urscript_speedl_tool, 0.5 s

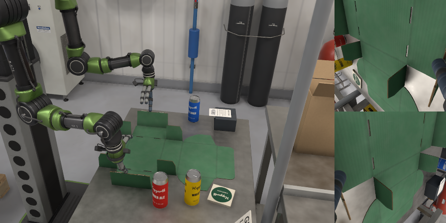R -152 794 969, 18 71 68, 4 -70 72, 120, tips 0 -64 150, 12 74 147, -12 74 147. L -88 795 1363, -4 71 -70, 18 70 69, 118, tips 0 61 150, 12 -74 147, -12 -74 147. Base. Camera 943, 1 52 85, 100 -1 0

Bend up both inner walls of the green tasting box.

speedl(in_tool([0.001, -0.140, -0.045, 0.30, 0.00, -0.01]), a=5) # right
rq_move(0) # right
set_thumb([0.000, -0.007, -0.004]) # right
set_index([0.000, 0.000, 0.000]) # right
set_middle([0.000, 0.000, 0.000]) # right
speedl(in_tool([0.002, 0.140, -0.042, -0.31, -0.01, -0.01]), a=5) # left
rq_move(0) # left
set_thumb([0.000, 0.010, -0.006]) # left
set_index([0.000, 0.000, 0.000]) # left
set_middle([0.000, 0.000, 0.000]) # left
set_base([0.000, 0.000, 0.000])
